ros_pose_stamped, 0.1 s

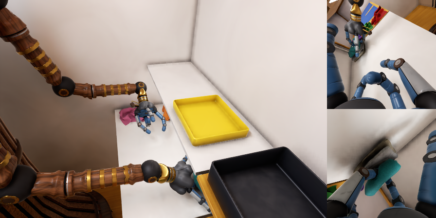R 744 -285 867, 83 -8 -55, 54 -5 84, 15, tips 0 -12 179, 146 0 158, 0 22 182, -146 0 158. L 609 66 904, -4 -87 -50, -100 5 0, 64, tips 0 9 176, 139 0 161, 0 -75 179, 26 0 113. Camera 395 -660 1615, 30 75 -59, 94 -35 3
right_pose: {position: {x: 0.7440, y: -0.2853, z: 0.8671}, orientation: {x: 0.651, y: 0.591, z: 0.319, w: 0.354}}
right_gripper: {position: 0.0148}
right_thumb: {thumb_x: 0.0000, thumb_y: -0.0125, thumb_z: 0.1793}
right_index: {index_x: 0.1458, index_y: 0.0000, index_z: 0.1578}
right_middle: {middle_x: 0.0004, middle_y: 0.0219, middle_z: 0.1821}
right_ring: {ring_x: -0.1460, ring_y: 0.0000, ring_z: 0.1576}
left_pose: {position: {x: 0.6094, y: 0.0659, z: 0.9036}, orientation: {x: 0.598, y: -0.626, z: 0.345, w: 0.362}}
left_gripper: {position: 0.0636}
left_thumb: {thumb_x: 0.0000, thumb_y: 0.0086, thumb_z: 0.1763}
left_index: {index_x: 0.1394, index_y: 0.0000, index_z: 0.1608}
left_middle: {middle_x: 0.0001, middle_y: -0.0746, middle_z: 0.1793}
left_ring: {ring_x: 0.0258, ring_y: 0.0000, ring_z: 0.1134}

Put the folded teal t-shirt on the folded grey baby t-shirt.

right_pose: {position: {x: 0.7441, y: -0.2853, z: 0.8672}, orientation: {x: 0.651, y: 0.591, z: 0.319, w: 0.354}}
right_gripper: {position: 0.0201}
right_thumb: {thumb_x: 0.0000, thumb_y: -0.0124, thumb_z: 0.1792}
right_middle: {middle_x: 0.0004, middle_y: 0.0279, middle_z: 0.1821}
right_ring: {ring_x: -0.1463, ring_y: 0.0000, ring_z: 0.1574}
left_pose: {position: {x: 0.6096, y: 0.0657, z: 0.9036}, orientation: {x: 0.598, y: -0.626, z: 0.345, w: 0.362}}
left_gripper: {position: 0.0640}
left_thumb: {thumb_x: 0.0000, thumb_y: 0.0088, thumb_z: 0.1764}
left_index: {index_x: 0.1399, index_y: 0.0000, index_z: 0.1600}
left_middle: {middle_x: 0.0001, middle_y: -0.0749, middle_z: 0.1793}
left_ring: {ring_x: 0.0253, ring_y: 0.0000, ring_z: 0.1134}
